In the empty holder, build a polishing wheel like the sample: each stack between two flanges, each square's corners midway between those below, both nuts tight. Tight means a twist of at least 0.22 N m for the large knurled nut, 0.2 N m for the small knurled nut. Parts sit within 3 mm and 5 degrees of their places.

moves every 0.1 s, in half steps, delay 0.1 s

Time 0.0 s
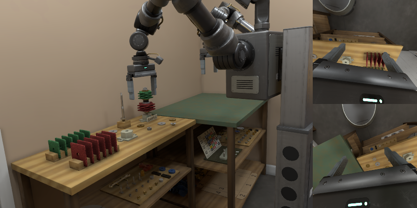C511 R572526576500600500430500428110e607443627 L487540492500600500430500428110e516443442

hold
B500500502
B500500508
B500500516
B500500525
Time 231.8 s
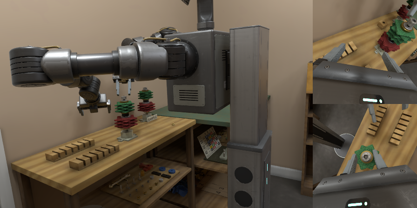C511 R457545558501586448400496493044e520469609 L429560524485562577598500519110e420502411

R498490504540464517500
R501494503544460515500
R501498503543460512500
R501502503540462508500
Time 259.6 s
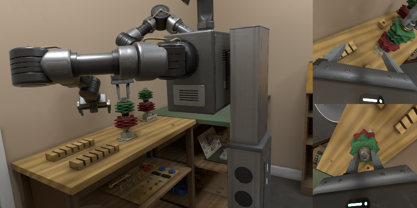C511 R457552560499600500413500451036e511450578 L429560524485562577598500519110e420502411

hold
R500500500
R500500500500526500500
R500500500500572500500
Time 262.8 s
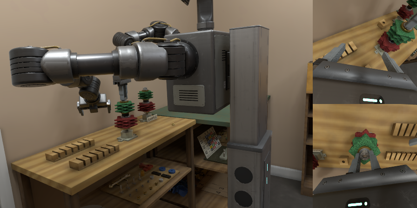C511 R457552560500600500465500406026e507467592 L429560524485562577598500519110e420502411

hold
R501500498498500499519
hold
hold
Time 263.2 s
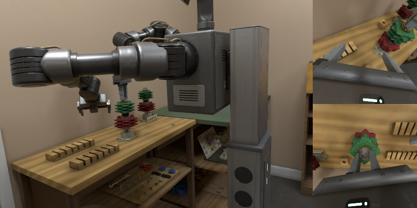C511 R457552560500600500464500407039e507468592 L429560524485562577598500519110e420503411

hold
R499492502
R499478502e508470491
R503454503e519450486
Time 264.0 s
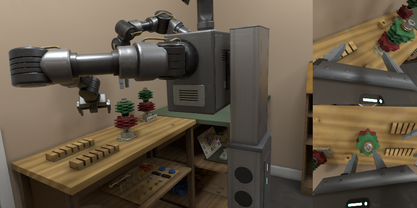C511 R461534567500600500464500407044e518452592 L428560524485562577598500519110e420502411

R551450579e568464540
R539466560e551478533
R525478539
R512488518
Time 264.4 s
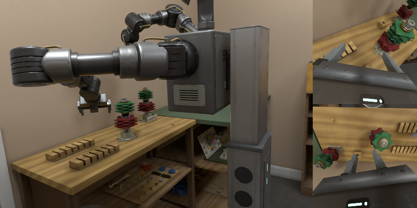C511 R470526580500600500464500407044e529446600 L429559524485562577598500519110e420502411

R506494507
hold
R500500500
hold
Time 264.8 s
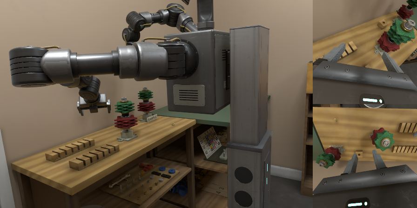C511 R471525581500600500465500407044e530445600 L429560524485562577598500519110e420502411

hold
R500500500
hold
hold
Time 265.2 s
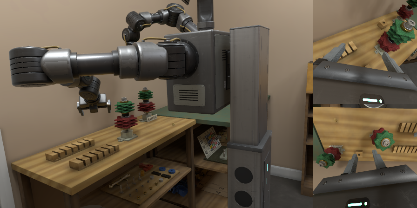C511 R471525581500600500464500407044e530446600 L429560524485562577598500519110e420502411

hold
hold
hold
hold
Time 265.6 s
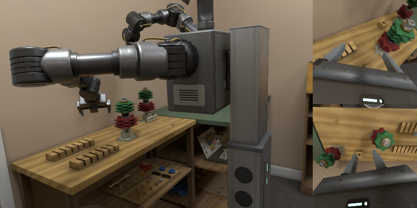C511 R471525581500600500464500407044e530446600 L429560524485562577598500519110e420502411

done
